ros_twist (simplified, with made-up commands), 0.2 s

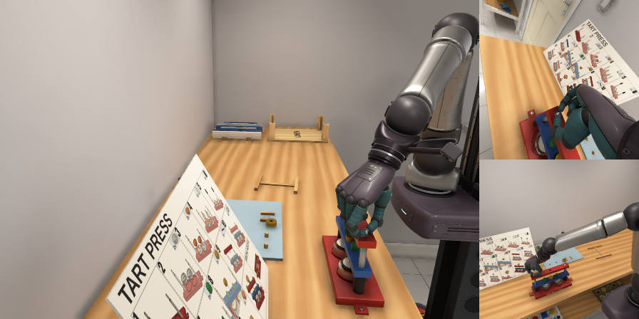R 365 449 140, -1 0 -100, 77 64 0, 3, tips 18 33 107, 18 58 108, 6 44 65, -10 43 58, -22 41 52. Base. Camera 540 1051 488, 8 -94 -32, -100 -9 0

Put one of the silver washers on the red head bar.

twist: {linear: {x: 0.000, y: -0.001, z: -0.009}, angular: {x: 0.00, y: 0.00, z: 0.00}}
gripper: {position: 0.000}
thumb: {thumb_x: 0.000, thumb_y: 0.000, thumb_z: 0.000}
index: {index_x: 0.000, index_y: 0.000, index_z: 0.000}
middle: {middle_x: 0.000, middle_y: 0.000, middle_z: 0.000}
ring: {ring_x: 0.000, ring_y: 0.000, ring_z: 0.000}
little: {little_x: 0.000, little_y: 0.000, little_z: 0.000}
cmd_vel: {linear: {x: 0.000, y: 0.000}, angular: {z: 0.00}}
